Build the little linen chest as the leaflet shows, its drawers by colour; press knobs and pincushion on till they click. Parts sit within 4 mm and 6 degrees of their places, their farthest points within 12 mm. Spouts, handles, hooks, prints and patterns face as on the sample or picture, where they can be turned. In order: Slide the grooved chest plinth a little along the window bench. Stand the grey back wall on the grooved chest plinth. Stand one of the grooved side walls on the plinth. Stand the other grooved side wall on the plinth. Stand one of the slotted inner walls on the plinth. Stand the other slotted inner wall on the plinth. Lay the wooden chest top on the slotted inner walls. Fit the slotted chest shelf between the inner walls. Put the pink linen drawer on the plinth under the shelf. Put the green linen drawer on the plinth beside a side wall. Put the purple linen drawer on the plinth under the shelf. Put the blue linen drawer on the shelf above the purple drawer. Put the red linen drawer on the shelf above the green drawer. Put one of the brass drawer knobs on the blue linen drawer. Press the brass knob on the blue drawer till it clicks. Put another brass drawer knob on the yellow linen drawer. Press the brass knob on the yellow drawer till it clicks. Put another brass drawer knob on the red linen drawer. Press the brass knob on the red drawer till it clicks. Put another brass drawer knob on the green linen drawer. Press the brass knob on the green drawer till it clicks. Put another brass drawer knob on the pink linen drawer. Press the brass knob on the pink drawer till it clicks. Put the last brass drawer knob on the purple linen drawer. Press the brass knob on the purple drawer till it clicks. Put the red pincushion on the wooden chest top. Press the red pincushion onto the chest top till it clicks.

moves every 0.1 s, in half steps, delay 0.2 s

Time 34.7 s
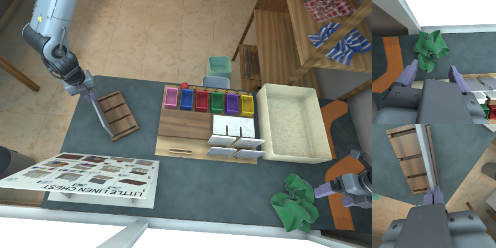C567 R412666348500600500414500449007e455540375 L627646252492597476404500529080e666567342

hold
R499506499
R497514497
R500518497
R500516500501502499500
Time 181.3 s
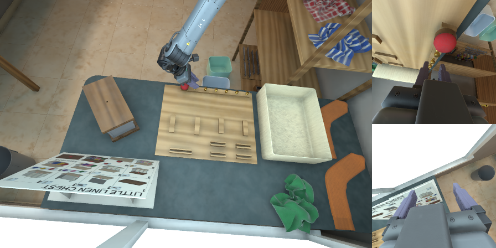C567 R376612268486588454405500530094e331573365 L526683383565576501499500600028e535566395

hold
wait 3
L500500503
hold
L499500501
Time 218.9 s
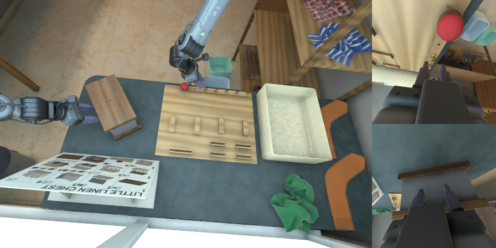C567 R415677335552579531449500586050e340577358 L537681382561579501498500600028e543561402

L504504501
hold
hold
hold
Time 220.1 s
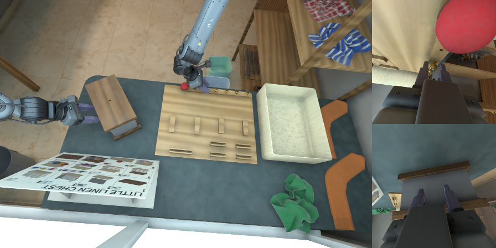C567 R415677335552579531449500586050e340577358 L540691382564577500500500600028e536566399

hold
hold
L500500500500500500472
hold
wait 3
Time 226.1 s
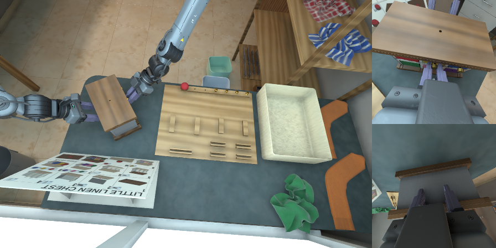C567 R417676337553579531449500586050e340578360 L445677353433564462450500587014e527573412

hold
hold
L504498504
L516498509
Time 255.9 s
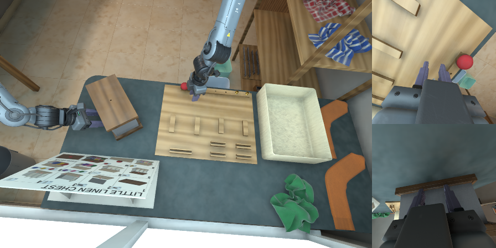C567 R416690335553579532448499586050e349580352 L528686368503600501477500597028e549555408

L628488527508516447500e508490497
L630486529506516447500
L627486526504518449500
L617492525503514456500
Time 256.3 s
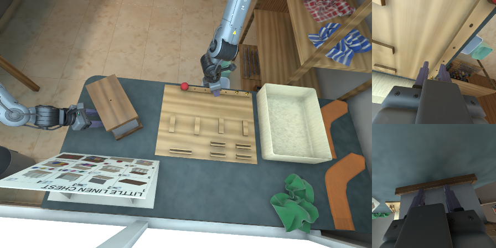C567 R416690335553579532448499586050e349580352 L561682375546589504492500600028e551553408

L601500521500510467500
L573508513499508480500
L540514507500504492500
L514512502
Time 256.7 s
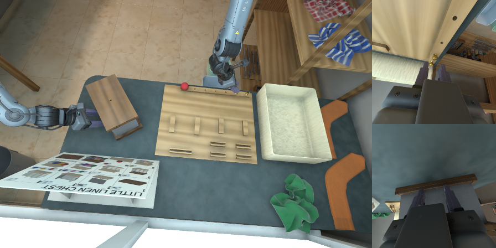C567 R416690335553579532448499586050e349580352 L580683379564577501499500600028e550554406

hold
hold
hold
hold
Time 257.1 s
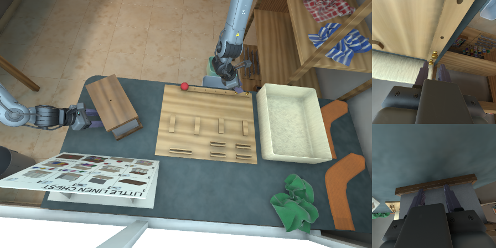C567 R416690335553579532448499586050e349580352 L581684379564577501499500600028e549555406

hold
L501514499
L501528499
L498532496
L500526497
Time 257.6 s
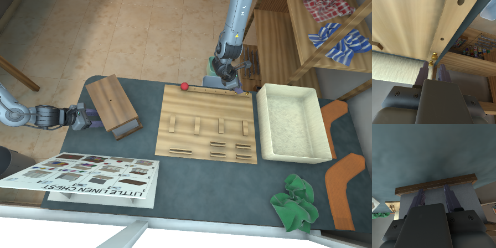C567 R416690335553579532448499586050e349580352 L582687379564577501499500600028e546558405

L501514499
hold
hold
hold
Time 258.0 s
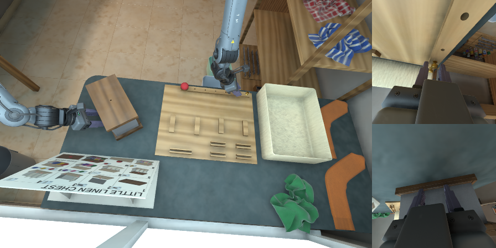C567 R416690335553579532448499586050e349580352 L582690379564577501499500600028e543561403

L500500500499500499472
hold
hold
hold
hold
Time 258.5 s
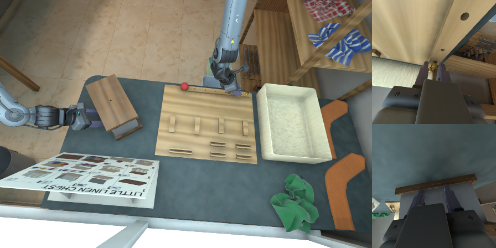C567 R416690335553579532448499586050e349580352 L582690379564577500499501600015e543561403

hold
R501500501 L500492500
R506500503499498501500 L500476500
R511500505 L487466499501498501500
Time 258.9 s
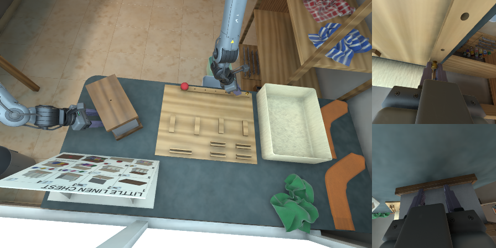C567 R416690335553579532448499586050e349580352 L581689379564577500499501600014e543560403

R513498504 L463462495502498507500
R506498503 L425470492499494518500e532466516
R501500501499500499500 L394484490498488534500
L375496487497484544500
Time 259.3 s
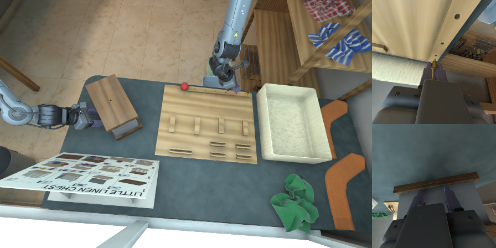C567 R418689336552579532448500585050e349580353 L573682378559581502497500600014e550553407

L367504487497484550500
L362508486494482553500
L364506484492482553500
L364506484490482551500e495506506
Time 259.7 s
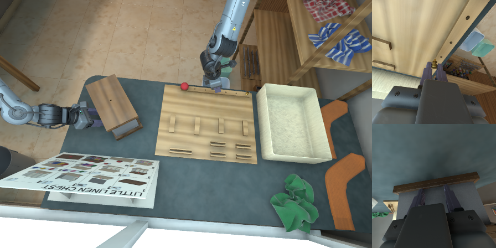C567 R418689336552579532448500585050e349580353 L540682374522598503483500598014e551552411

L361508484489482553500
L362508483486482553500
L364506481485482551500
L362504480483484550500
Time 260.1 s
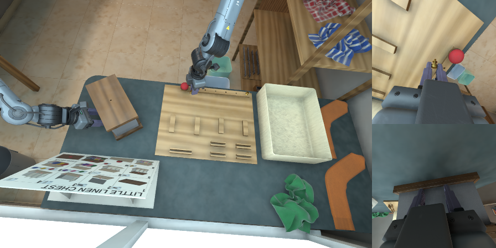C567 R418689336552579532448500585050e349580353 L514683371488599496471500596014e549555413

L364504479482484549500
L366504479480482547500
L369502476477482547500
L370500474477482545500e442546506
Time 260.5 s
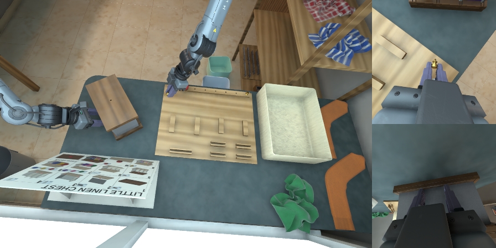C567 R418689336552579532448500585050e349580353 L484684366455587480459500591014e542562416

L375502473480484539500
L394504472484490529500
L421506475491494516500
L451506479
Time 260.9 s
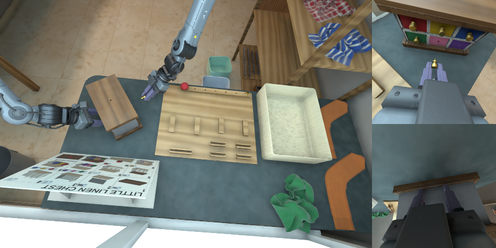C567 R418689336552579532448500585050e349580353 L457685360435566462449500586014e528572416

L468504484
L483504489
L491502495
hold
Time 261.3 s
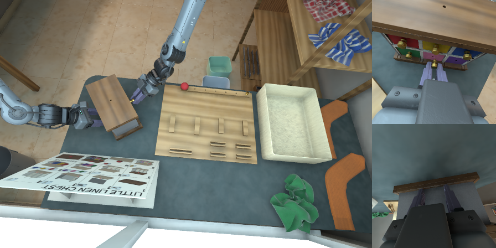C567 R418689336552579532448500585050e349580353 L449686356434564460448500586014e522575414

L500500500
hold
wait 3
L501512496
L503522491499498501500
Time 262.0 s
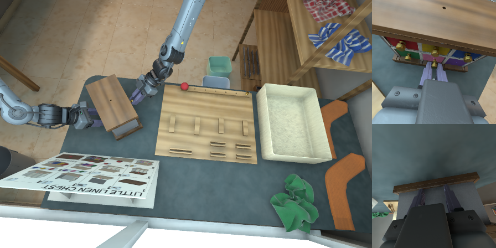C567 R418689336552579532448500585050e349580353 L449686356434564461448500586014e522576414

L497520492
L494512495
L494506497
L496502496
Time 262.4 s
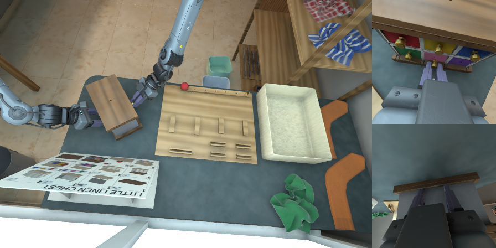C567 R418689336552579532448500585050e349580353 L448689355434564460448500585014e517577411

L494500497
L493500496
L491500495
L491500495
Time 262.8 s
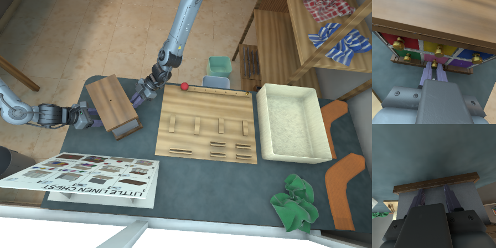C567 R418689336552579532448500585050e349580353 L447690354434564460448500585014e516578411

L494500497
hold
L494500497
hold
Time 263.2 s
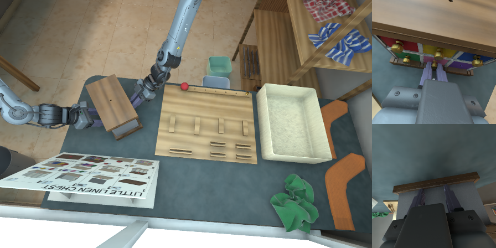C567 R419689336553579532448500585050e349580353 L446690353435564460448500585014e516578410

hold
L499500499
L500500500
hold
hold
L500502500500500500514
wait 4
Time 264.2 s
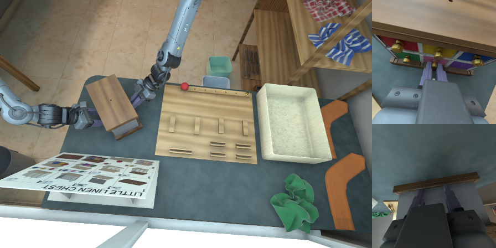C567 R418689336552579532448500585050e349580353 L447690353434564460448500585014e516578410

L500500500
L506498503
L516498509
L520500514
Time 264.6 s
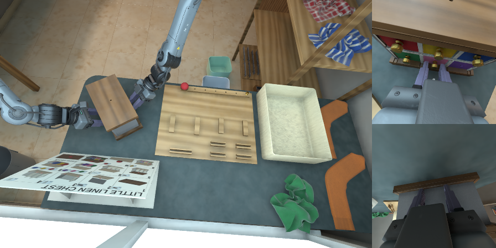C567 R418689336552579532448500585050e349580353 L447690353434564460448500585028e516578410

L520500516
L512498517
L498498520
L486500517
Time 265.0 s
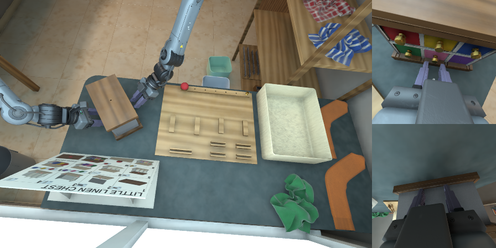C567 R418689336552579532448500585050e349580353 L451690357434564460448500585028e519577413

R500500500 L482502510
R506500503 L482500502
R510500507501498499500 L483498495500502500500
R514498511 L484496491499502501500
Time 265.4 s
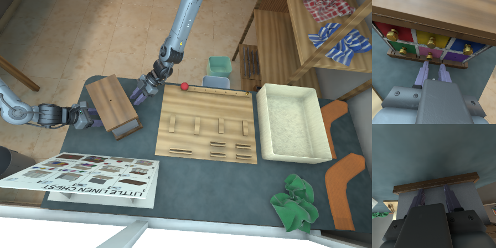C567 R418689336552579532448500585050e349580354 L448690359434564460448500585028e517577414

R523496516501498496500 L480494486497502503500
R530494523503496491500 L471490484497504506500
R541494530504496490500 L461486480496504507500
R549494535504496490500 L454484473495504509500
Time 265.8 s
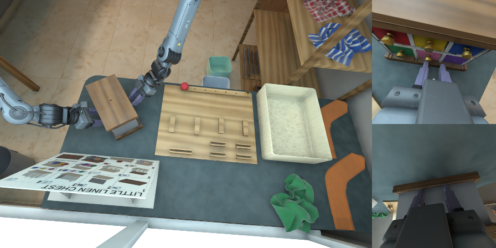C567 R419689337552579532447500585050e349580354 L447690359434564460448500586028e517578414

R555492541505494489500 L447484472493506510500
R558492544507494487500 L444482472
hold
hold
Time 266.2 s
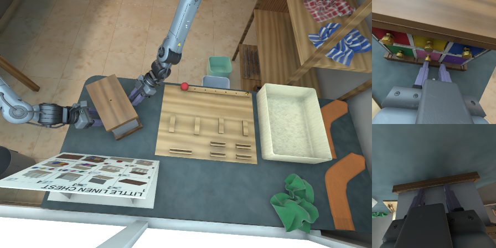C567 R419689337553579532448501585050e349580354 L447690359434564460449500586028e517577414

L444484469
hold
hold
R542496531505496491500 L460486479495504509500
R527498520503496494500 L474492487497504506500
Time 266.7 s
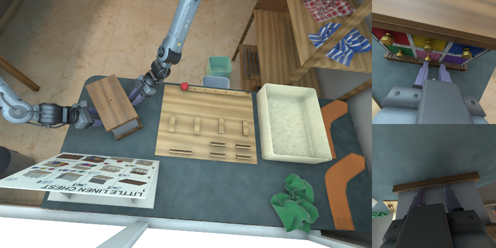C567 R419689337552579531448501585050e349580354 L447690359434564460448500586028e517578414

R514500511501498496500 L487500493499502501500
R500502503501500499500 L501502499500502500500
R489502503 L514502511500502500500
R479502508 L536500517
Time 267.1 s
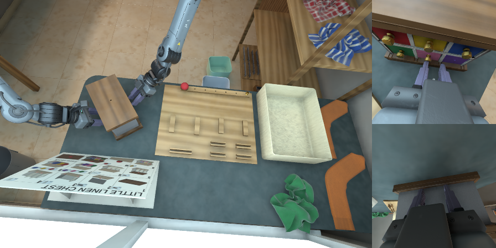C567 R419689337552580531448501585050e349580355 L447690359435564460448500585028e517578414

R472502523 L562490525501502496500e550476511
R470502538 L584480527507506490500e571462515
R470502543 L607478527513510477500e582450512
R472500542 L618478523517512467500
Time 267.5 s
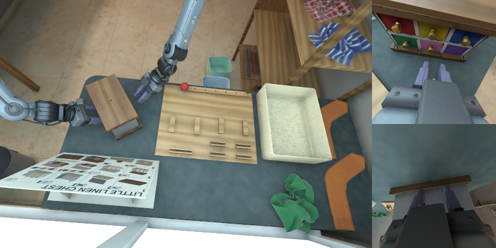C567 R413690342552579532447501585050e345579358 L459688364437568463450501586028e527573417

R476500535 L626482517519514463500
R482500525503500500500 L631486519521516460500
R492500512 L632488517520516458500
R499500501500500500500 L632490514517516456500
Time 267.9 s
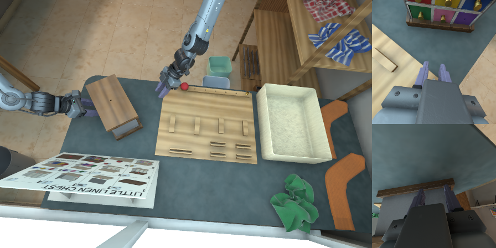C567 R408690349552579532448500585050e340578363 L487684369455587480459500591028e543560417

L633494516517516456500
L633494516516516457500
R500500500 L636494513513516457500
L635496512511516456500e516480483
